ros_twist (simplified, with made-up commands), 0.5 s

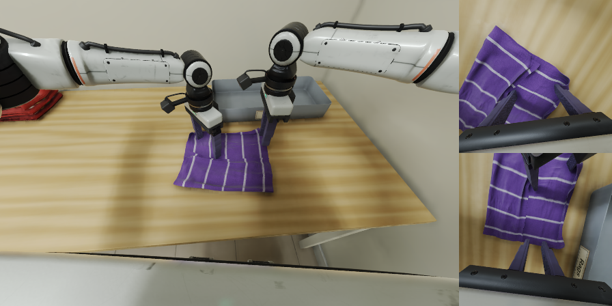R 496 -92 63, 0 0 -100, 100 9 0, 32. L 497 98 14, 1 0 -100, 75 67 1, 100. Base. Head 3 53. Camera 144 4 435, 60 3 -80, 5 -100 0

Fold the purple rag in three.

right_twist: {linear: {x: 0.000, y: 0.000, z: 0.000}, angular: {x: 0.00, y: 0.00, z: 0.00}}
right_gripper: {position: 0.032}
left_twist: {linear: {x: 0.017, y: 0.013, z: 0.000}, angular: {x: 0.00, y: 0.00, z: 0.00}}
left_gripper: {position: 0.126}
cmd_vel: {linear: {x: 0.000, y: 0.000}, angular: {z: 0.000}}
head: {pan: 0.00, tilt: 0.00}
